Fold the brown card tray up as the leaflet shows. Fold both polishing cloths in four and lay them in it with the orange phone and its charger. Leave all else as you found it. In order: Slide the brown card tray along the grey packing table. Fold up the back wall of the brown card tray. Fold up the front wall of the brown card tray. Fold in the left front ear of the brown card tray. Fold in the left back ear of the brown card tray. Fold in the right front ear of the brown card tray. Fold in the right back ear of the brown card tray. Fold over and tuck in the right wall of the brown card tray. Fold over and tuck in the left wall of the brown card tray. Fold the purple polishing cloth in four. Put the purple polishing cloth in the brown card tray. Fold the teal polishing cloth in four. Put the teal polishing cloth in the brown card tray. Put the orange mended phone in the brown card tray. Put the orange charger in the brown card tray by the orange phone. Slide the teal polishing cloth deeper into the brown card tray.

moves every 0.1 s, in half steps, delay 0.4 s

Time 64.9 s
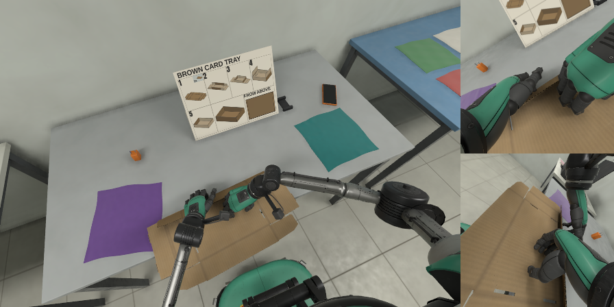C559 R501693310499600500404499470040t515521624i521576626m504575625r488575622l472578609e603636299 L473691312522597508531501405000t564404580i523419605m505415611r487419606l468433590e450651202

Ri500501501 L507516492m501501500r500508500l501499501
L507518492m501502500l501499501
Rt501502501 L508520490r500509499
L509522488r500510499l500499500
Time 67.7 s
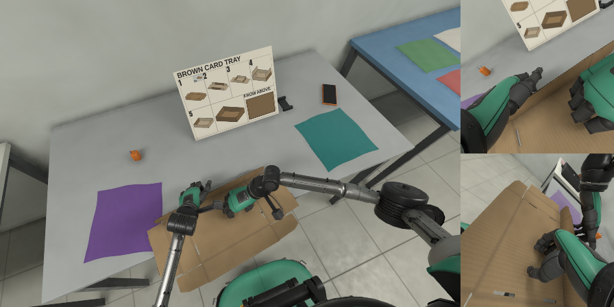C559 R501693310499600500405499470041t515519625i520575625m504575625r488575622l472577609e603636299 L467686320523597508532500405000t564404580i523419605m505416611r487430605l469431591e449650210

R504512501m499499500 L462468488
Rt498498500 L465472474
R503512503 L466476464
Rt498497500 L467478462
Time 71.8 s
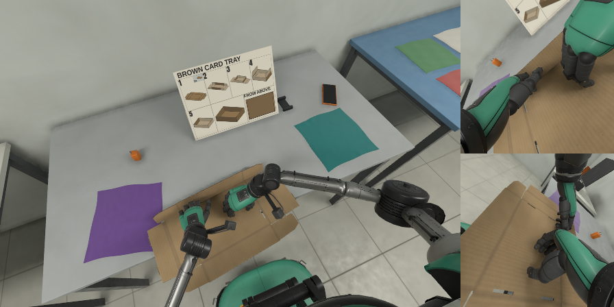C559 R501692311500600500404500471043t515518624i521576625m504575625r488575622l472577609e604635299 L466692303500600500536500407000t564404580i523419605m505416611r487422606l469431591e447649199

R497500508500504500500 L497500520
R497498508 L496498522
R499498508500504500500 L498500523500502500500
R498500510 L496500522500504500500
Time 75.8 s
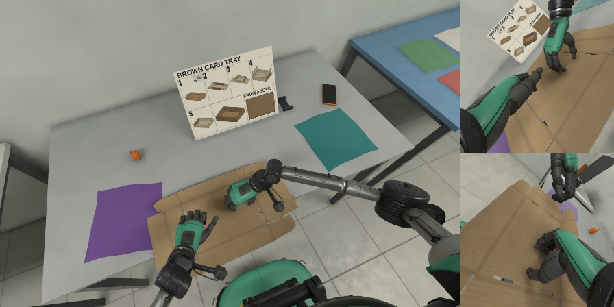C559 R502693316499600500404500472047t516515625i521576625m503577625r488578622l472580609e603635299 L468678289500599514493514401000t564404580i523419605m505416611r487422606l469431591e430625182

Rm501501501 Lt458543506i498495499m500508486l509515475
Ri500506500 Lt481521497i499499500m501502493l505505487
Rt497502499 Lt491508498m501501496r500501494l503501493
Li499500500r500501496l501500498
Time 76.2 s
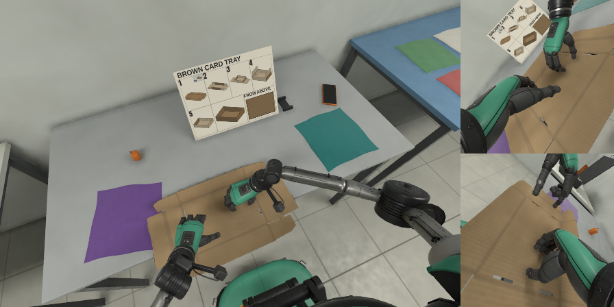C559 R502693316499600500404499472047t516515625i521576626m503578625r488578622l472580609e603635299 L468678289500599514493514401042t552480624i517396624m505451587r489453585l471453579e430625182

R504526500499500497500i500505500 Lt495497500i499504501
L503502499500502500500t498490501i499512502
Rt496502500 L510506491503504499500t499486501i500516500
L516510485504504500500t500487497i500515495
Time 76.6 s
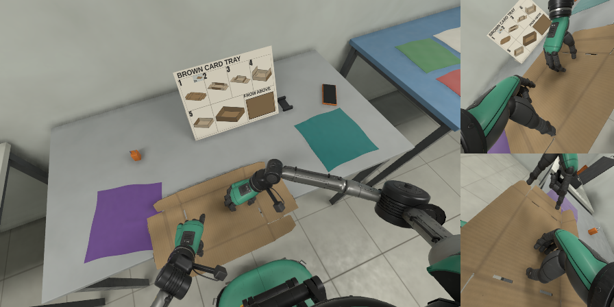C559 R502693316499600500404499472048t516515624i521577625m504578625r488578622l472580609e604635299 L468678289500599514493514401072t517512623i516394624m506456575r490459567l479461560e430625182

L520512480505504498500t500488491i500512488
Rt496503500 L523514479505506498500t501487484i501511484
Rt495503500 L526516476507508498500t500490486i501508488
L529516474507508498500t500496492i501503494
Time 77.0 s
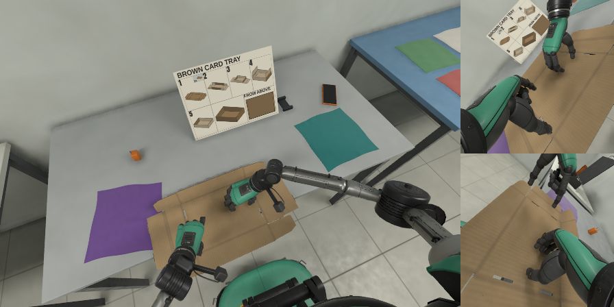C559 R502693316499600500404499473048t516515624i521579625m504578625r488578622l472580609e604635299 L470679288501599515491515402052t515500624i515409625m506456575r490460566l479461560e430625180

L529516472507506498500t500497496i500502498
L528518472507506498500
Ri499502500 L530518471507508498500i500501500
Rt495503500i499502501m500501501 L529518473507508498500
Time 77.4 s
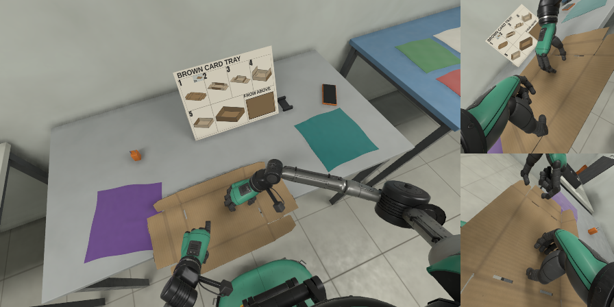C559 R502693316499600500404499473049t516515624i521579625m504578625r488578622l472580609e604635299 L475682283503598520487520403030t516485609i516423608m506456575r490460566l479461560e432624175

Rt494503500 L529516474509506499500
Ri500501501 L526516476507506498500
R504526500 L524516477507506498500
Rm501501500 L520514480505506498500
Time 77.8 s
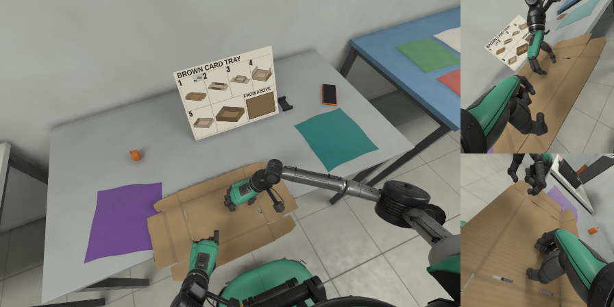C559 R502693316499600500404499473049t516515624i521579625m504578625r488578622l472580609e604635299 L481685277505597525482525405028t516483607i516424607m506456575r490460566l479461560e436624169

Rt495503500i501501500 L517512483504506500500
Ri501500500 L512512492503504499500
L507518498
L501524503
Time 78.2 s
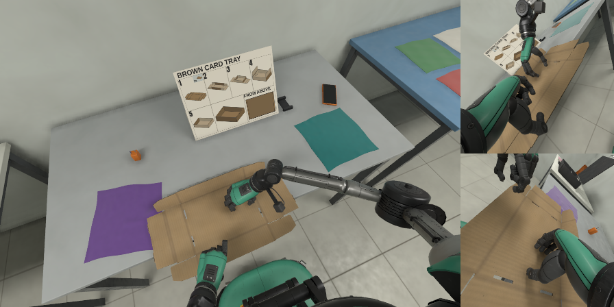C559 R503693316499600500404499473048t515516625i520579626m504578626r488578622l472580609e604635299 L487688271507595530479531407028t516483606i516424608m506456575r490460566l479461560e441624162

Rt494504499 L500528504
Ri501499500m499500500 L500530504
L501530503
L501528503
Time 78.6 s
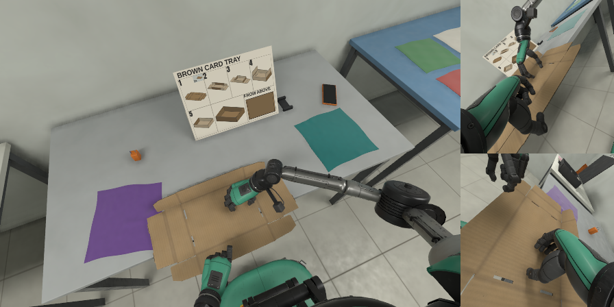C559 R502693316499600500404499473048t515516625i521579626m505578625r488578622l472580609e604635299 L489692269508595531477532408028t516483606i516424608m506456575r490460566l479461560e444626161

L501524503
Rt496504500i501498500 L499518502
hold
Rm500500501
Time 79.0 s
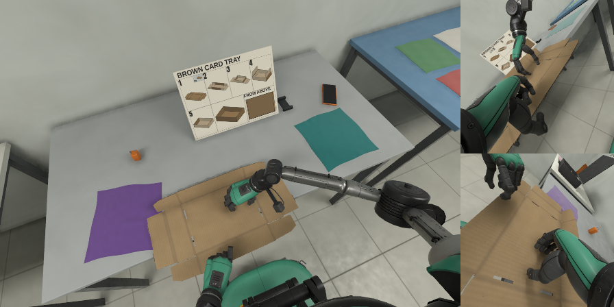C559 R502693316499600500404499473048t514516624i521579625m504578625r488578622l472580609e604635299 L490697269508595531477532408028t516483606i516424608m506456575r490460566l479461560e446629161

Rt497503500
hold
Ri501497500
L499502504
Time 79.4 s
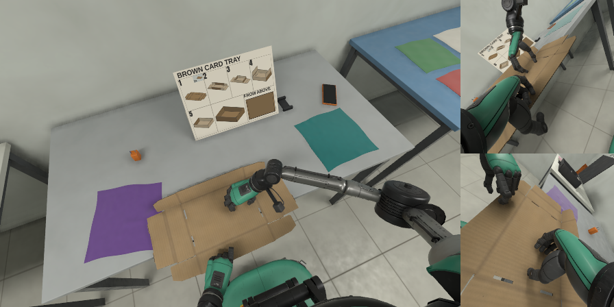C559 R502693316499600500404499473048t514516624i521579625m504578625r488578622l472580609e603635299 L490700269508595531477532408028t516483606i516424608m506456575r490460566l479461560e447630161

Rt498503499 L498502506
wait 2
Rt498504500
hold
L499500504503500499500
